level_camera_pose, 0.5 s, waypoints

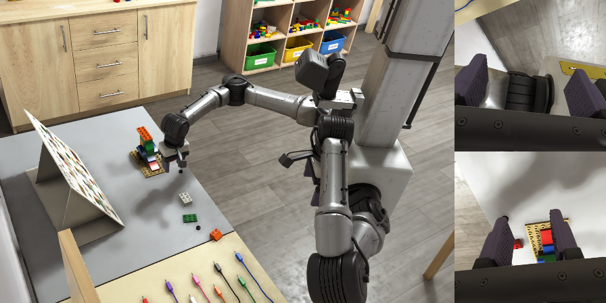R -72 1075 1176, -1 100 0, -85 0 -53, 46. L 308 755 790, 0 100 -1, -3 1 100, 94. Base. Camera 1182, 7 64 76, 99 -11 0
R482769544499600500415500447046 L577689447500600499497501600094 B500500500

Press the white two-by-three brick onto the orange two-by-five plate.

R495783527500600501415500447046 L577689447500600500498500600094
